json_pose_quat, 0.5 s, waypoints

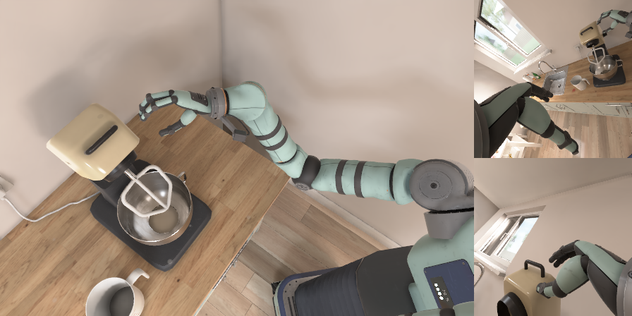R 585 -427 490, 87 29 -41, 47 -20 86, 43, tips 12 12 104, 18 67 105, 3 68 106. L 279 -34 649, 0 0 -100, -100 0 0, 81, tips 13 10 103, 18 -89 104, 3 -89 105. Camera 494 -74 1007, -10 -44 -89, -99 15 3
{"right": {"position": [0.585, -0.427, 0.490], "rotation": [0.238, 0.600, 0.586, 0.489], "gripper": 0.043, "thumb": [0.012, 0.012, 0.104], "index": [0.018, 0.067, 0.105], "middle": [0.003, 0.068, 0.106]}, "left": {"position": [0.279, -0.034, 0.649], "rotation": [0.000, 0.708, -0.707, -0.001], "gripper": 0.081, "thumb": [0.013, 0.010, 0.103], "index": [0.018, -0.089, 0.104], "middle": [0.003, -0.089, 0.105]}}

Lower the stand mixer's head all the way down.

{"right": {"position": [0.645, -0.410, 0.509], "rotation": [0.262, 0.603, 0.517, 0.548]}, "left": {"position": [0.280, -0.034, 0.649], "rotation": [0.001, 0.707, -0.707, 0.000]}}
